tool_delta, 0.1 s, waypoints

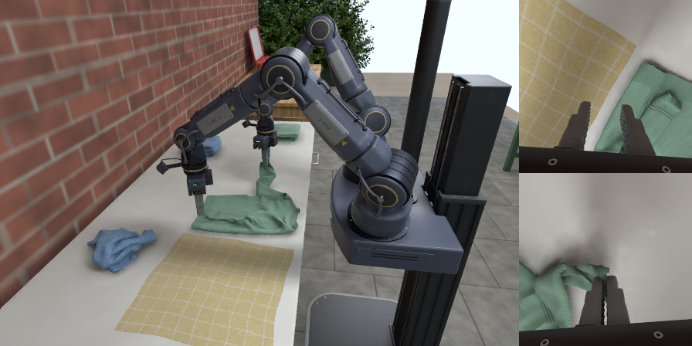R 10 566 1195, 1 100 0, 48 0 88, 3. L -189 536 834, 1 100 0, -17 0 98, 32. Base. Camera 1457, -1 46 89, 100 3 0

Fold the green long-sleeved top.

R509497489500500503499 L500500500 B500500500
